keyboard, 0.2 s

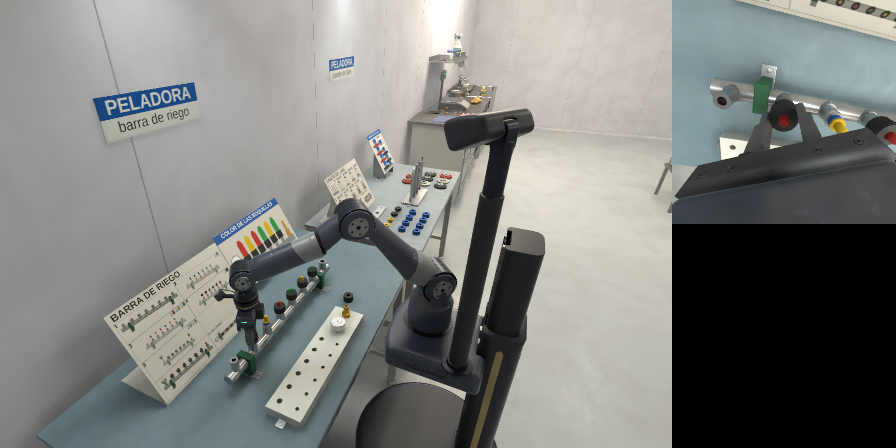R -260 812 812, -1 100 0, -5 0 100, 36. Base. Camera 925, 0 47 88, 100 1 0

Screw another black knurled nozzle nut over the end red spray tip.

> s1 e25 x8
